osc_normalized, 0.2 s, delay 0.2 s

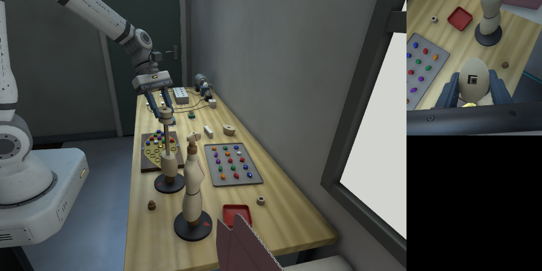R 460 115 285, 31 -43 -85, -81 -58 -1, 40. Base. Camera 490 -572 562, 12 88 -47, 99 -13 1

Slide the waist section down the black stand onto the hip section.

[-0.002, 0.004, -0.121, 0.000, 0.000, 0.000, 0.40, 0.000, 0.000, 0.000]
